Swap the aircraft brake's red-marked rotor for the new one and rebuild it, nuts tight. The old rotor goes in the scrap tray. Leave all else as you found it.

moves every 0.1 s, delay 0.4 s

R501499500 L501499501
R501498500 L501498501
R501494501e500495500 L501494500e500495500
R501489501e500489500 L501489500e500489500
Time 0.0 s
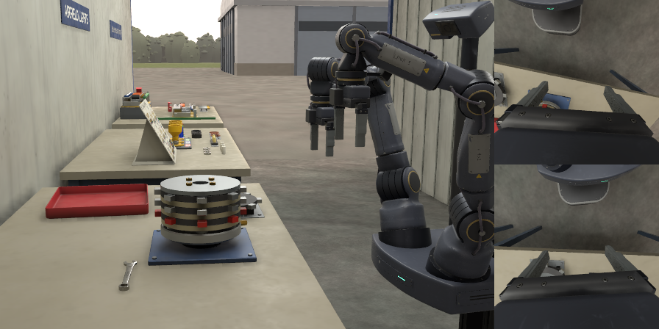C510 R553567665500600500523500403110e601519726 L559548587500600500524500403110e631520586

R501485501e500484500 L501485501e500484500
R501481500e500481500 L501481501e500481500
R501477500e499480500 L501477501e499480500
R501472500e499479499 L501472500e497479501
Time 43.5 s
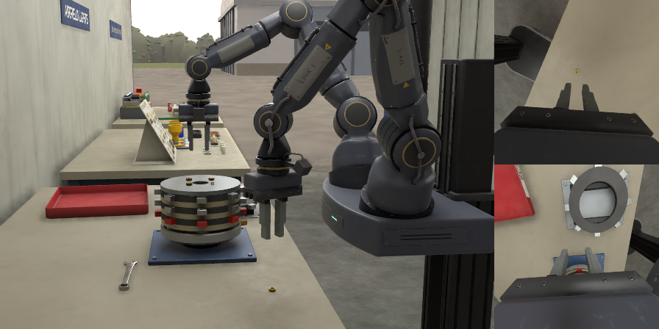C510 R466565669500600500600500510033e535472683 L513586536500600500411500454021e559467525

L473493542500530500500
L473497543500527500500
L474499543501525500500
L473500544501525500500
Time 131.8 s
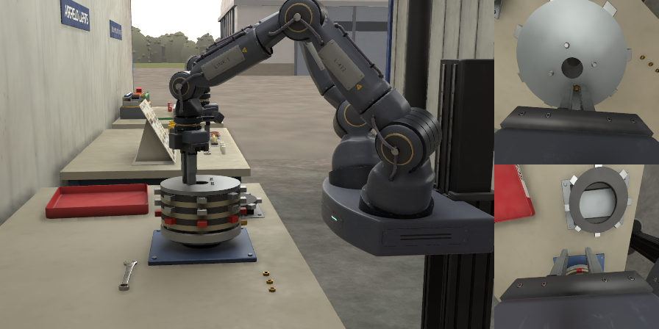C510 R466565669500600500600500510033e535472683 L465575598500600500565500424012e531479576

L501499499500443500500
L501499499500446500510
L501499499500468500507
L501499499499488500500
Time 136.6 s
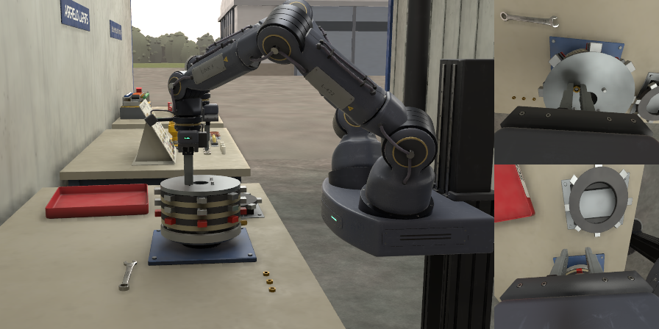C510 R466565669500600500600500510033e535472683 L465575598500600500490500599012e519488548

L501499500500443500500
L501499500500442500500
L501499500500443500500
L501499500500442500500
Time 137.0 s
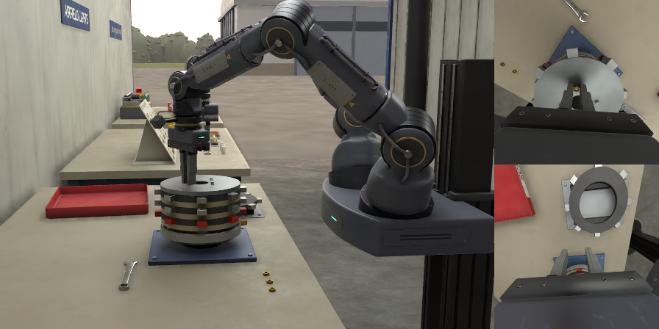C510 R466565669500600500600500510033e535472683 L465575598500600500429500571012e521486552

L501499500500443500500
L501499500500443500500
L501499500500443500500
L500499500500443501500e507496520
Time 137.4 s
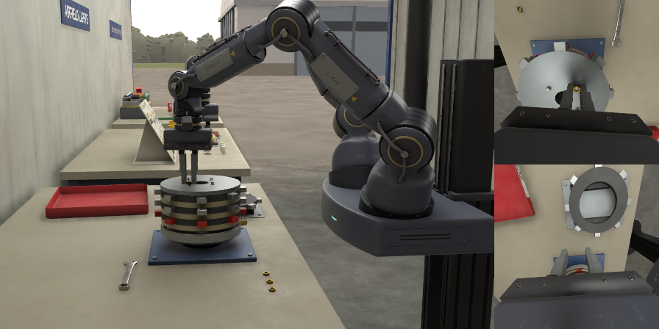C510 R466565669500600500600500510033e535472683 L465575598500600500400500490012e524483558

L500499500500443501500
L500499500500443500500
L500499500500443500500
L500499500500443501500
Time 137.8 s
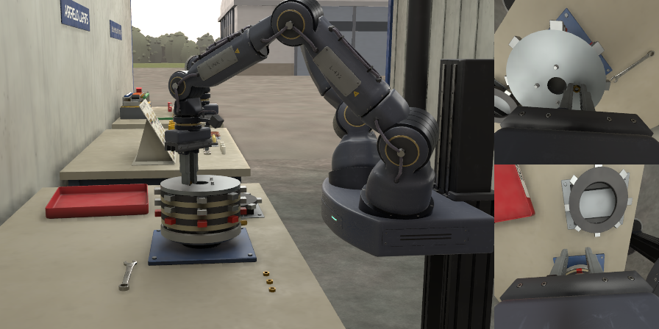C510 R466565669500600500600500510033e535472683 L466575598501600500443500418012e527481564

L500499499500442501500
L500499499500443500500
L500499499500442500500
L500499499500443501500
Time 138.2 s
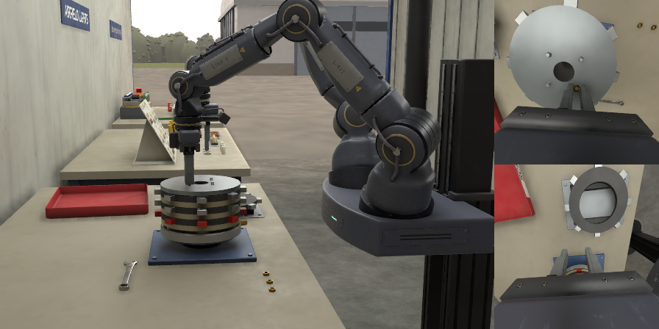C510 R466565669500600500600500510033e535472683 L466575598501600500526500404012e530480572

L500499499500443501500
L501499499500442500500
L501499499500443500500
L501499499499446500510
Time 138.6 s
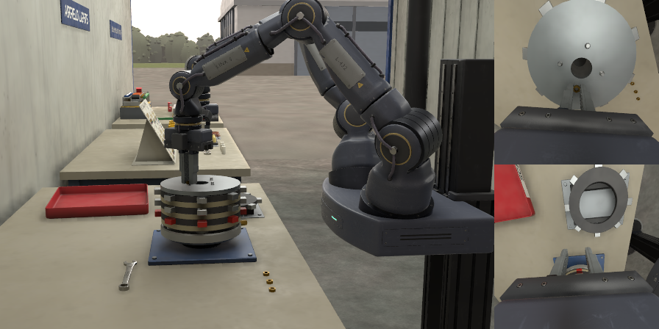C510 R466565669500600500600500510033e535472683 L465574598500600500591500458012e533480580

L501499499499466500507
hold
L501500499500499500500
L501500498500504500500
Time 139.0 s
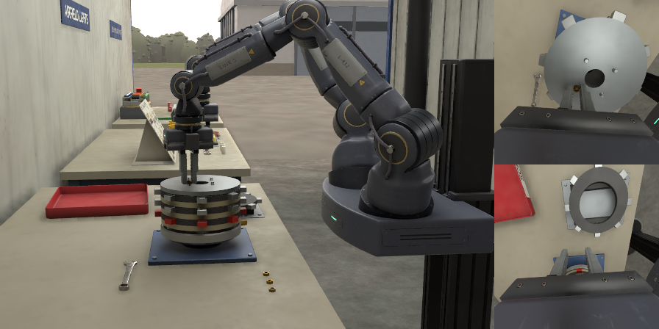C510 R466565669500600500600500510033e535472683 L465574598500600500591500542012e535481588

L502500499500524500500
L502500499500546500500
L501499499500556500500
L501499499500557500500e494497484
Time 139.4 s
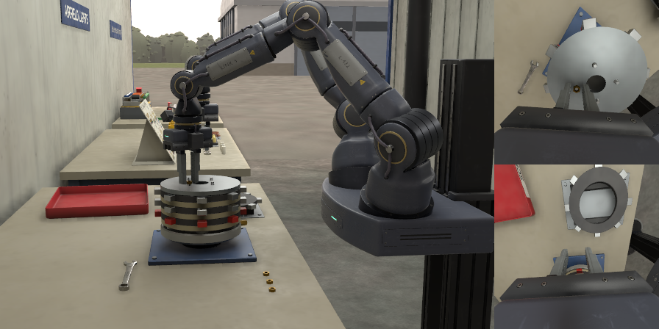C510 R466565669500600500600500510033e535472683 L465574598500600500581500558020e536482591

L501499499501557500500
L501499499501558500500
L501499499500557500500
L501499499500556500500
